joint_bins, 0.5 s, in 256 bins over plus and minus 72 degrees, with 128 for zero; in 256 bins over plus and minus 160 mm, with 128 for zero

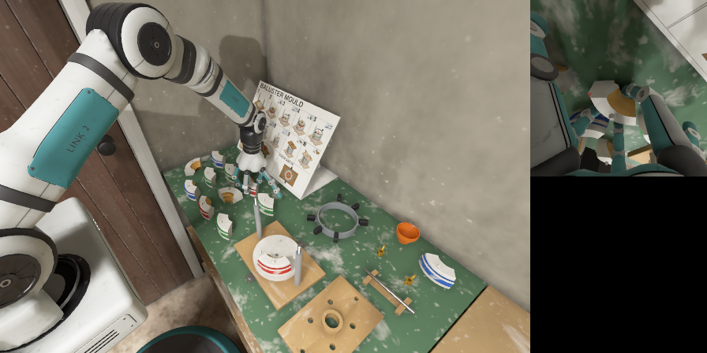R joints -15 54 86 3 47 127, 612 159 24, -12 1 -99, -42 -91 4, 158, tips 0 -119 127, 19 -6 150, 69 95 129, -19 27 146, -31 -10 146. Torso joints 733. Base. Camera 207 -376 645, 50 56 -66, 71 -70 -6

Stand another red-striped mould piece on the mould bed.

130 112 137 128 134 131 255 128 128 128 128 128 128 128 128 128 128 128 128 128 128 128 128 128 128 128
